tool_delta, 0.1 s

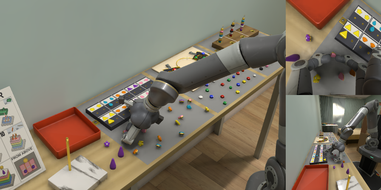R -14 930 1035, -43 88 20, 21 -12 97, 10, tips 0 -19 158, 30 121 161, 0 15 161, -30 124 157. Base. Camera 939, 3 59 81, 100 -5 0

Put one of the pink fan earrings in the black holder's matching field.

R500500500500500500490t500502499i500499501m500496498r500493506 B500500500
